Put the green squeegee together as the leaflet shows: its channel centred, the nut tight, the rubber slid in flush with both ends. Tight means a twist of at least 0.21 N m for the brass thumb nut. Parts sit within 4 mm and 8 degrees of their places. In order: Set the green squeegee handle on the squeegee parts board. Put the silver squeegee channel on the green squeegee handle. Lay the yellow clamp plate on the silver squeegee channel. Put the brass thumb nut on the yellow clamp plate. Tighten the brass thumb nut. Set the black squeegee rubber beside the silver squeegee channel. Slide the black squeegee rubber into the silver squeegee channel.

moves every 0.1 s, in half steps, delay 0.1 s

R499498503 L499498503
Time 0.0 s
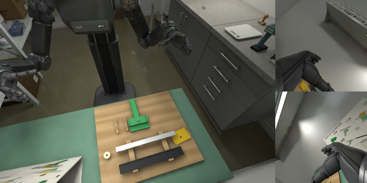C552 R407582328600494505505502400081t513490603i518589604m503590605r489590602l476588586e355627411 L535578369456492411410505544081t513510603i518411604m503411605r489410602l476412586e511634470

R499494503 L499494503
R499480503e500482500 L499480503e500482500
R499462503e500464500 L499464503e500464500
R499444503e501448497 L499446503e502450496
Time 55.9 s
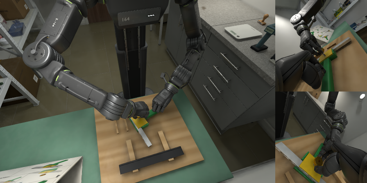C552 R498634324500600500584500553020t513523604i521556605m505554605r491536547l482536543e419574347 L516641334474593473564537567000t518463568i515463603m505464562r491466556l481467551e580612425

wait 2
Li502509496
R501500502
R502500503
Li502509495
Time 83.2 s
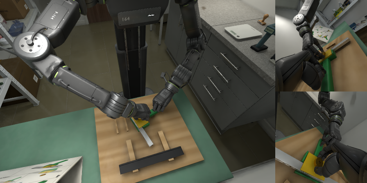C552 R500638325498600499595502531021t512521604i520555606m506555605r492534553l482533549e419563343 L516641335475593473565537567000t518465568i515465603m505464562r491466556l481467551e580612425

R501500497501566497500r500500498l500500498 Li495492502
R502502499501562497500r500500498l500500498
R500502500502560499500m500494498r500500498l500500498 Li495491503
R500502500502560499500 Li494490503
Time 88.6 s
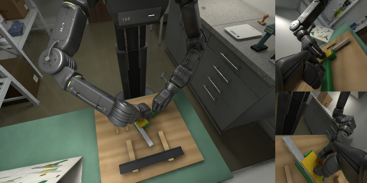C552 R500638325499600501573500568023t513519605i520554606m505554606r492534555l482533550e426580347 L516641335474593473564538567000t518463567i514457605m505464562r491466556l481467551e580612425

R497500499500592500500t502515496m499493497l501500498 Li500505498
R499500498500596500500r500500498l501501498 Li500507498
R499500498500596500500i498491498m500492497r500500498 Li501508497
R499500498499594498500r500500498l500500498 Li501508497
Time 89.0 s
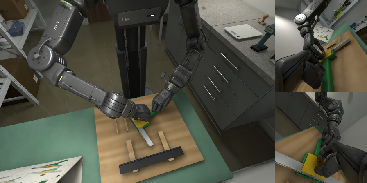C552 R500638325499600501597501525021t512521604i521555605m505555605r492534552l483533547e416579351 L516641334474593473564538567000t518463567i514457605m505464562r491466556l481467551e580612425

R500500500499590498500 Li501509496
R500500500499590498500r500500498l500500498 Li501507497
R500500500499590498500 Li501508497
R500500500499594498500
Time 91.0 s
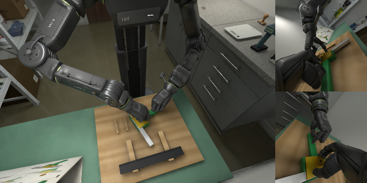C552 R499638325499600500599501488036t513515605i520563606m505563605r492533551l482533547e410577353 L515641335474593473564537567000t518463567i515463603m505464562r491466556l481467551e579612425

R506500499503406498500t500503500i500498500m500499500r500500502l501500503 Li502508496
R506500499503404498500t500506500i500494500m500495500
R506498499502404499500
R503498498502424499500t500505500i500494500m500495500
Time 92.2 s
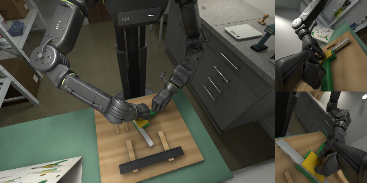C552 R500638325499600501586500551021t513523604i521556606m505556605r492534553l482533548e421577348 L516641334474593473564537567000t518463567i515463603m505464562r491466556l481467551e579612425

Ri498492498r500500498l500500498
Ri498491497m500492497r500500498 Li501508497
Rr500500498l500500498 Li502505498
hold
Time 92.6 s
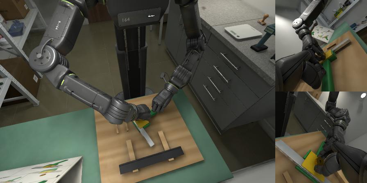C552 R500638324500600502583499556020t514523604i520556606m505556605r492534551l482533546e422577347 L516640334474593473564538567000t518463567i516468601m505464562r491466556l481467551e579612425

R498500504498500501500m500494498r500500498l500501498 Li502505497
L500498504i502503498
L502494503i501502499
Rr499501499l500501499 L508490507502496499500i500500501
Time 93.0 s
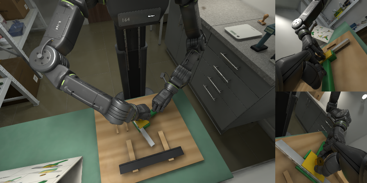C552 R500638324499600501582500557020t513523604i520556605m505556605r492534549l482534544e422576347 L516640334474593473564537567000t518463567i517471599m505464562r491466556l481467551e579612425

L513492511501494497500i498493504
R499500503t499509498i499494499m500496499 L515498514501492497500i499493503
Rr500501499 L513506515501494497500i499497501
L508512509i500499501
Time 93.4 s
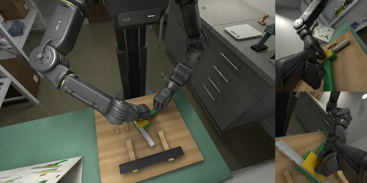C552 R500638324499600501582500557021t513523604i520556605m505556605r491534548l482535543e422576347 L518639335476593473563536569000t518463568i515464603m505464562r491466556l481467551e580612427

Rr500501499 L503516505502498499500
L500518500
L498520501i499497501
L498524501i499498501
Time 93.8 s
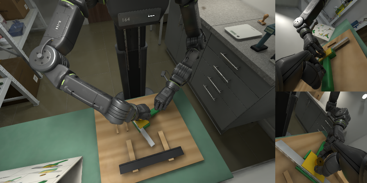C552 R500638324499600501583500557021t512522604i520556606m505556605r492535547l482535543e422576347 L519640336477593473562536570000t518463567i515463603m505464562r491466556l481467551e580613428

L498526501i499497501
Rt501512497r500501500 Li499496501
Rt502514496i499494498m500495498
Rt502515496i499493498m500494498 Li499497501
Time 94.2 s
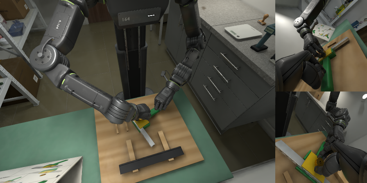C552 R500638325499600501583500556021t512522604i520555605m505556605r492536547l482535543e423576347 L519641337476593473561536570000t518463568i515463603m505464562r491466556l481467551e580612428

Li499496501
hold
Li499495502
R502500499500502500500
R503498498500510500500
R503498498500538500500 Li499493502
R502500499500566500500 Li499492502
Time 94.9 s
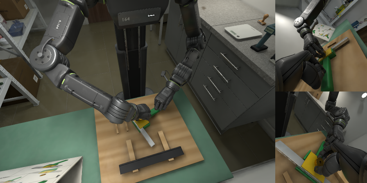C552 R500638324499600501584500554021t512522605i520555605m505555605r492536547l482535543e422577347 L519641336476593473561536570000t518463568i515463604m505464562r491466556l481467551e580613428

R502500499500582500500
R502500499499584498500
R501498497499580498500 Li498492503
R502498499499574498500 Li498491503
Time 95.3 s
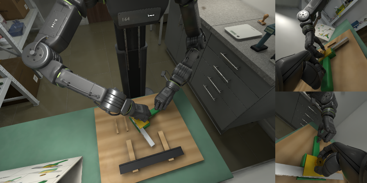C552 R500638324499600501599501510021t512522605i520555605m505555605r492536547l482535543e415576350 L519641337476593473561536570000t518463568i515462604m505464562r491466556l481467551e580612428

R502500499499572498500
R502500499500572500500 Li498490503
R501500497500576500500
R501500497500580500500 Li498489503
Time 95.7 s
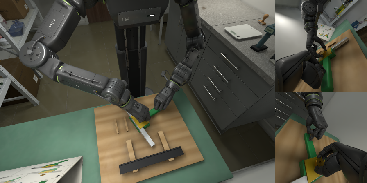C552 R500638325499600501595501467021t511522604i520555605m505556605r492536547l482535543e410577353 L519641337476593473562536570000t518463567i515462604m505464562r491466556l481467551e580612428

R501500497498586501500t504516495m500495498
R501500497498590501500
R501500497498594501500 Li498489503
R501500497498590501500
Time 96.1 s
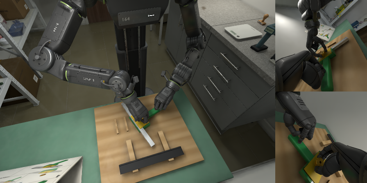C552 R500638325499600501567502426021t511522604i520555605m505556605r492536547l482535543e411585357 L519641337476593473562536570000t518463567i515461604m505464562r491466556l481467551e580612428

R501500497498564501500
R499500498498528501500t503511498i499495499m500496499 Li498489503
R499500498500476500500t501503500i500498500m500499500
R499500498500434500500t500499500i500501500m500501500 Li498489503
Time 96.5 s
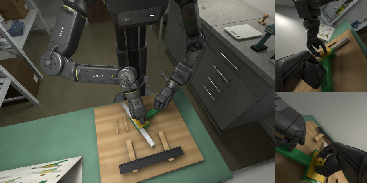C552 R500638325500600500539501408021t512522604i520556606m504557605r492536547l482535543e416592360 L519641337476593473562536570000t518463567i515461604m505464562r491466556l481467551e580612428

R499500498503410501500t500499500i500501500
R499502498502402499500t500498500i500502500m500502500
R498502497502404499500t500498500i500503500m500502500
R497502495502408499500t500494500i500506500m500506500r500500501l500500501 Li498489503
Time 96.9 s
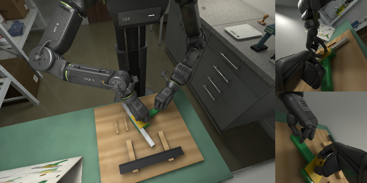C552 R501638325499600501579501439025t512520605i520557606m504559606r492536547l482535543e411585358 L519641337476593472561537570000t518463567i515460604m505464562r491466556l481467551e580612428

R497500495502414499500m501504500r500499504l500498502
R496500493502418496500t500497500r500497504l501498503
R499500494502420496500r500498505l501498505
R500500496502418499500r500500503 Li498491502
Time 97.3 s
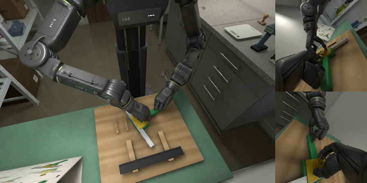C552 R500638325499600500599501486035t512515605i520563606m505563606r492534551l482533545e410577353 L519641337476593472561537570000t518463567i514455606m505464562r491466556l481467551e580613428

R501500497502412499500t501500500r500500503 Li499494501
R500500500502406499500 Li500498500
R502498499502400499500r500500502l500500501 Li500501500
R502498499502406499500i500495500m500496500l500500501e574498471 Li500503500
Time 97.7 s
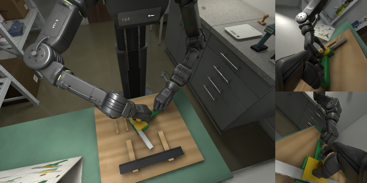C552 R500638324499600500593501538037t514513605i520563606m505563606r492534554l482533549e417576349 L519642336476593472561537570000t518463567i513448607m505464562r491466556l481467551e580613428

R503498501502434499500i500493500m500494500r500500501l500500501 Li500504499
R503498501503464501500t497502500 Li501507499
R501500502t497502500i500493500m500494500 Li501510498
R501500502501494502500i500493500m500494500 Li502511498
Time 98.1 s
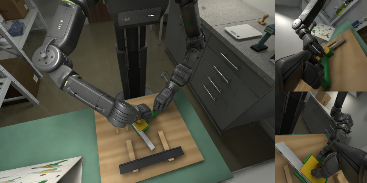C552 R500638324500600501573500568033t516511605i520556606m505558606r492534555l482533550e426576345 L519641336476593472561537570000t518463567i512446608m505464562r491466556l481467551e580612428

R500500500t496502499i500493499m500494499 Li502512497
R500500500500506500500i500493499m500494499 Li502514497
R500500500498536501500i500494500m500495500 Li502515496
R500500500498570501500m500496500 Li503516496
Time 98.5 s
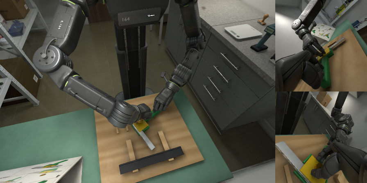C552 R500638324500600501574499568025t516511605i520548605m505550605r492534555l482533550e426576345 L519641336476593472561537570000t518463567i512447607m505464562r491466556l481467551e580612428

R501500502500592500500i500495500m500495500 Li503517495
R501498502500598500500m500495500e437490523 Li503519495
R499498503500594500500t500505500i499498499m500499499 Li503519494
R498500501500588500500t501510499i499497498m500497497r500500499l500500499 Li504521494
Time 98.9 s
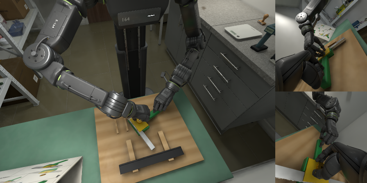C552 R501638324499600501598501522020t513513604i520543606m506548606r492534555l482533550e417576349 L518641336476593472561537570000t518463567i513449607m505464562r491466556l481467551e580612428

R498500501499582498500t501515498i498495498m499493496r500500497l500500498 Li504522493
R498500501500578500500t501514497i499495498m499491496l501500498 Li503523492
R497500499500580500500t500512497i499496498m499489496l501501498 L499520505i501523491
R496502498498586501500t500508498i499495498m499487495r500500498l501501498 Li505525490
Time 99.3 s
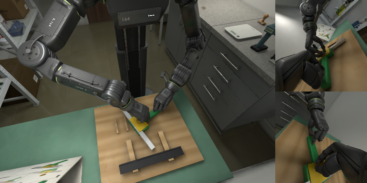C552 R501638325499600501597501474003t514528602i519537603m506550606r492534553l482533548e411575352 L518641336476593472561537570000t518463567i513452607m505464562r491466556l481467551e580612428

R495502496498594501500i499496499r500500498l500500498
R495502496497600502500r500500498l500500498 Li505525489
R493502495497604502500t501506499i499497499m497485494r500500498l500500498
R492502493497598502500r500500498 Li505523489
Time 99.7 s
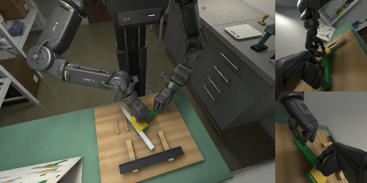C552 R502638325500600502570501428000t513530602i519537604m507548607r492534551l482533546e411583356 L518641336475593472561537570000t518463567i514456606m505464562r491466556l481467551e579612428

R492502493497570502500t501507499r500500498l500501498e533536509 Li505524488
R492500493t501507498r500501498 Li505524488
R493500495499514503500t500498501i500501501m500496499r500501498l500501498 Li505524488
Rt500496501m500498499r499501499l500501500
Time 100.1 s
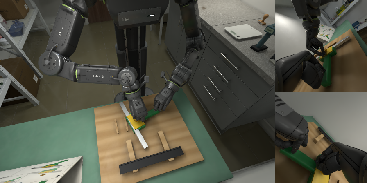C552 R501638325501600501539501408000t513532602i519538604m505541605r492534548l482534543e416590359 L518641336475593472561537570000t518463567i514460605m505464562r491466556l481467551e580613428

R492500498r499501501l500500501 Li504520489
Rt501502499i499496498m499493497r500500502l500499502 Li505520489
Rt501509497i498494497m498490495l500500501
Ri499496498m498491496r500500501l500500501
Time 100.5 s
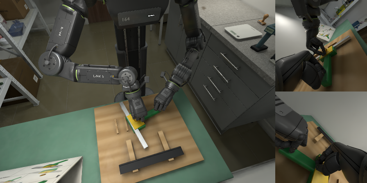C552 R501638324500600501538501408000t512529603i519536603m506542606r492535549l482534544e417590358 L518641336476593472561537570000t518463568i515463603m505464562r491466556l481467551e579613428

Rt501500500i502508503m500503499r500500502l500500501
R495500499t501488502i503522504m501518502r500498503l501498503 Li504516490
Rt501483502i503530503m501525501r500499505l500499502 L502524503502500496500i504515491
Ri500521501m500522500
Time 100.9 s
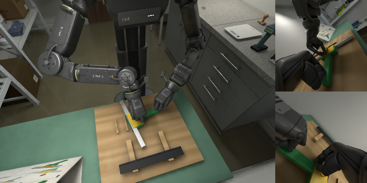C552 R500638324500600501538501407011t512524604i521547606m505549606r492534552l482533546e417590358 L518641336476593472561537570000t518464568i515466602m505464562r491466556l481467551e580613428

Ri499513499r500501503l500500501 Li503514492
L504526507i503513492
Ri499503499r500500501l501500501 Li503512493
Rl500500501 Li503512493
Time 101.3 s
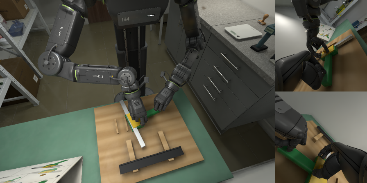C552 R500638324500600501538501407040t512513605i520565606m505566605r492534555l482533548e416590358 L518641336476593472561537570000t518464568i515466602m505464562r491466556l481467551e579613428

Rl500500501 Li502511494
Rl500500502 Li502510494
Li502510495
Li502509495
Li502508496
Li501506497
Li501507496
L502524503i501507497
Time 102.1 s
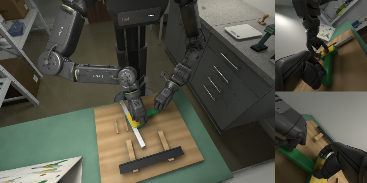C552 R500638324499600501538501407041t512513605i520566605m505566605r492534556l482533550e417590358 L518641336476593472561537570000t518464568i515465603m505464562r491466556l481467551e580613428

R498500501 L500520504i500506497
R495500503 L499512505i500505497
R490498506 L496502505501502497500
R487498505497500499500t500501500 L492496502499506498500i500504498
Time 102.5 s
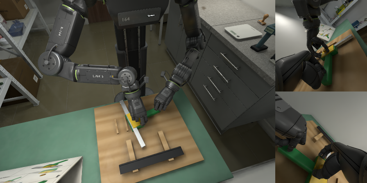C552 R500638324499600501538501407041t512513605i520566605m505566605r492534556l482533550e416590359 L518641336476593473561536570000t518463568i516463603m505464562r491466556l481467551e580613428

R485498506t501510498i500495499m500496499r500500499l500500499 L486492499500514500500
R485498506t500502500i500499500m500499500r499500500l501500500 L481492495500520500500i499501500
R484500505t500507499i500497500m500497500r500500499 L482498492502520499500i499496502
R486500499t500497501i500500501m500499501r500500501l500500501 L484506493502516499500i499495502
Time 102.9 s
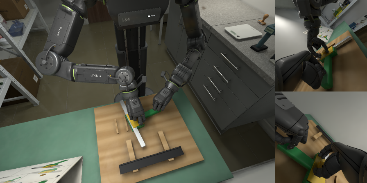C552 R498638325500600500538500407033t513518604i520563605m505564605r492534555l482533550e414589360 L516640336475593474566536566000t518463567i516466602m505464562r491466556l481467551e581612425

R486502496 L490514494502510499500
R489502497 L495516499
R490502499 L497518499
Rr500500499 L498522501
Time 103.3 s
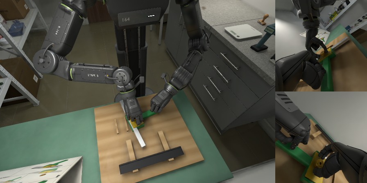C552 R495638324500600500538500407035t513516605i520563606m505563606r492534556l482533550e412588360 L514641334474594477571535561000t518463568i515463603m505464562r491466556l481467551e581610421

L497524499i500497501
L497526499
hold
Li499496501
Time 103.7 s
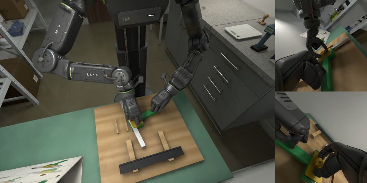C552 R495638325500600500538500407035t513515605i520563606m505563606r492534555l482533550e411588361 L514641334473593476571536561000t518464568i515463603m505464562r491466556l481467551e581610420

hold
Li499495502
hold
Li499494502
Li499493502
R497502495
Li498490503
Li498489503
hold
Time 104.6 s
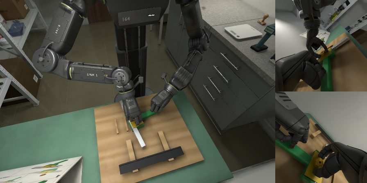C552 R495638324500600500538500407035t513515605i520563606m505563606r492534555l482533550e411588361 L514641334473593476571536561000t518464568i515463604m505464562r491466556l481467551e581610420

Li498491502
hold
Li498490503
R498500497502498499500 Li498489503
R497500499501494497500 Li498488503
R496500498501470497500 Li498489503
R496502498500442500500
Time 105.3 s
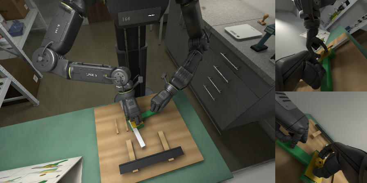C552 R495638325500600500540500408035t513515605i520563606m505563606r492534555l482533550e411588361 L514641334473593476571536561000t518463568i515460604m505464562r491466556l481467551e581610420

R498502497500420500500 Li498490502
R498500497500410500500 Li498490502
R498498497501412497500
R498498497501418497500
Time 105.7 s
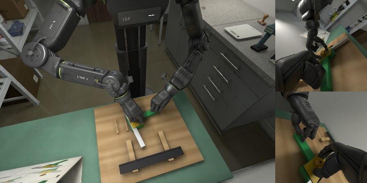C552 R494638325499600500576500435035t513515605i520563606m505563606r492534555l482533550e406582359 L514641334473593476571536561000t518463567i515460604m505464562r491466556l481467551e581610421

R497500495501424497500e501448469
R498500497502430499500
R499500494502432499500
R500500496500434500500 Li498489502
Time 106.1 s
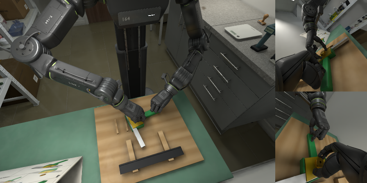C552 R494638325500600500597500475035t513515605i520563606m505563606r492534555l482533550e405573354 L514641334473593476571536561000t518463567i515461604m505464562r491466556l481467551e581610421

R500500496499430498500 Li498489502
R501500497501426497500 Li498488502
R499500498502420499500 Li498488502
R499500498502414499500 Li498487502
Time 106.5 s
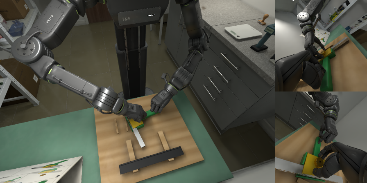C552 R494638325500600500599500517035t513515605i520563606m505563606r492534555l482533550e409571351 L514641334473593476571536561000t518463567i515460604m505464562r491466556l481467551e581610421

R499500498500408500500
R501500497500408500500t500503500i500496500m500498500 Li498486502
R501500497500430500500t500506500i500493500m500494500
R498500497500460500500i500493500
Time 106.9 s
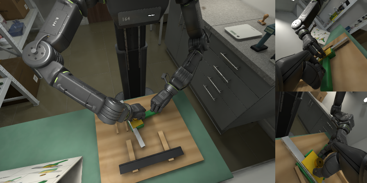C552 R494638325501600500577499564033t513517605i520561606m505562606r492534555l482533550e418573347 L514641334473593476571536561000t518463567i515460604m505464562r491466556l481467551e581610421

Rt500506500i500493500m500494500
R496502498500494500500t500501500i500493500m500494500
Ri500498499m500494499 Li498487502
R499502498500500500500t500504499i500495499m500499499 Li498488502
